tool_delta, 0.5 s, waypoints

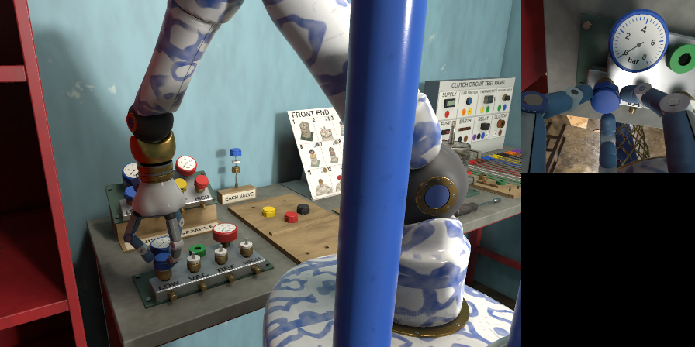R -182 342 625, 1 100 1, 98 -1 19, 33, tips 0 -27 144, 20 12 145, -21 12 144. Base. Camera 407, 0 29 96, 100 1 0

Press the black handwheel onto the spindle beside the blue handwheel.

R543553461500500500508t500499502i506503501m496502501 B500500500
